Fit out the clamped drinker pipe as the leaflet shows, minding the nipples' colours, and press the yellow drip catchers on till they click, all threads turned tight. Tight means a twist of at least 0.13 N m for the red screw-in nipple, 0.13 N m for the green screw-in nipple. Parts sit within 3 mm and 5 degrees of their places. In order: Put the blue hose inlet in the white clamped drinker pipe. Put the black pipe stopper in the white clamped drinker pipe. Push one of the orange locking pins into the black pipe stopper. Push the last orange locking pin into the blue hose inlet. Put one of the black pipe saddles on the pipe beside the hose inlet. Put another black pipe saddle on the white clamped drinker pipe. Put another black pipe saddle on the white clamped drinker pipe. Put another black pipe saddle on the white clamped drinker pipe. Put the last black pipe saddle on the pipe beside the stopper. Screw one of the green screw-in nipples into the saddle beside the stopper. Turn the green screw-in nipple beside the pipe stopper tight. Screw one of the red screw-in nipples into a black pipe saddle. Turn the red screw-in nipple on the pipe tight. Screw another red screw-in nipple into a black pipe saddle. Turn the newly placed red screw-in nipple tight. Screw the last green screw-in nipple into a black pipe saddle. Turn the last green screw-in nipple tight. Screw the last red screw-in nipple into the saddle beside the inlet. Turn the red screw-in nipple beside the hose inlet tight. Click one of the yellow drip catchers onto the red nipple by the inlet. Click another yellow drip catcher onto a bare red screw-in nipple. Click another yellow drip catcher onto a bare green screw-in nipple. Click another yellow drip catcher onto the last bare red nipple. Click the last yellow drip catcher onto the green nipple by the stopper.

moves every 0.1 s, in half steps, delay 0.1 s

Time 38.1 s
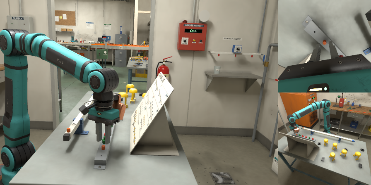C514 R474603451500600500413500549028

R499536503
R499536503
R498524501
R498510501500498500472
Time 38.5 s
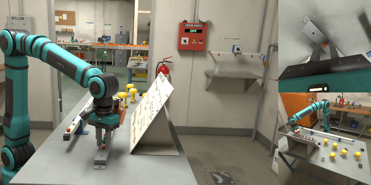C514 R474609451500600500413500549028

hold
hold
hold
R499496503
R499484503
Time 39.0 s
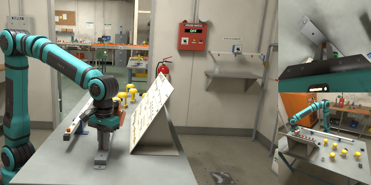C514 R474610451500600500412500548012

R497470504
R497450506
R495434516
R491420546
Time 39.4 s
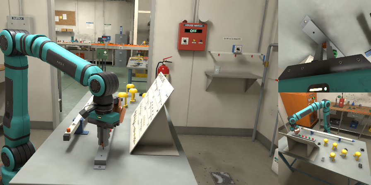C514 R474604452500600500412500548012

R484416579
R477418615
R472426639
R469438654
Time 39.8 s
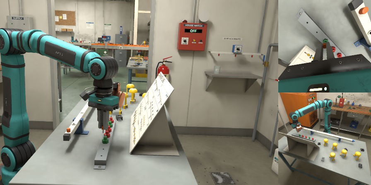C514 R470590470500600499412500548012

R467446660
R467456664
R467462664
R466468667
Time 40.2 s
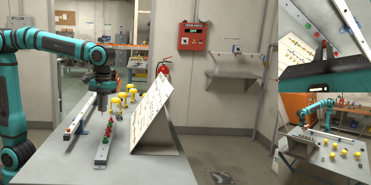C514 R466583493500600499412500548012

R466472667
R465478668
R466480667
R465484668
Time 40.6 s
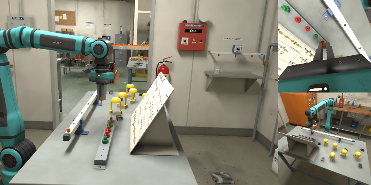C514 R461579520500600499412500548012

R466488670
R466490670
R466494670
R467496669
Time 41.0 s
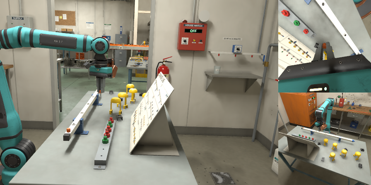C514 R456577547500600499412501548012

R466500670
R467502671
R466504671
R467508671
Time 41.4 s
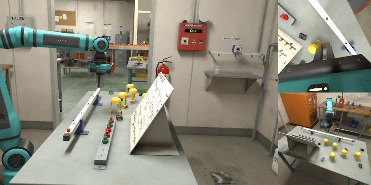C514 R450578574500600499412501548012

R465510670
R466514670
R465516670
R467520669
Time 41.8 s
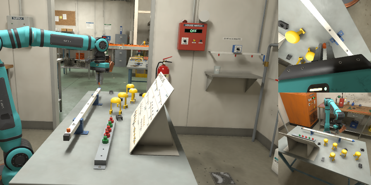C514 R445580601500600499412501548012

R467522669
R466528667
R466532667
R468536654
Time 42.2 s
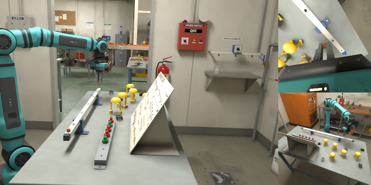C514 R440584628500600499412501548012

R471538637
R479536603
R486532569
R492520536
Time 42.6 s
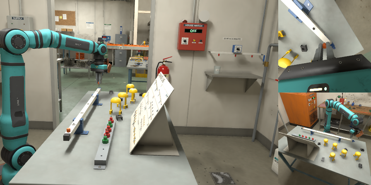C514 R436590647500600499412500548012

hold
hold
hold
hold
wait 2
